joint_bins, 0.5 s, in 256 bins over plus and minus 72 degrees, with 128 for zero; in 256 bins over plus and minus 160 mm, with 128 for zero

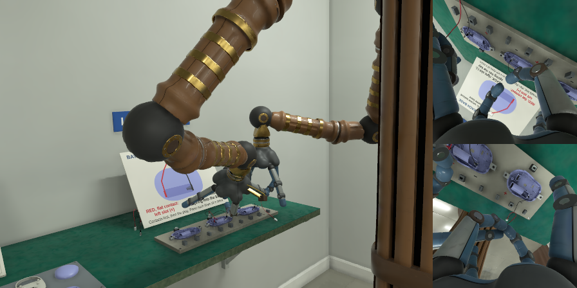R joints 62 27 -107 114 27 -103 160, 470 -74 951, 1 0 -100, -27 -96 0, 0, tips 0 -8 163, 121 1 174, 0 8 163, -121 0 174. L joints 71 47 -139 118 -11 -52 64, 527 57 944, 64 -33 -70, -63 31 -72, 12, tips 0 16 163, 149 -1 155, 0 -16 163, -146 0 158. Torso joints 598. Base. Camera -320 846 1302, 74 -66 -13, -67 -74 -4

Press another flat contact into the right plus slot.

128 128 128 128 128 128 128 0 128 128 128 128 128 128 128 128 128 128 128 128 127 126 129 124 128 130 128 16 128 128 128 125 129 130 128 128 128 128 128 128 128 128 128 128
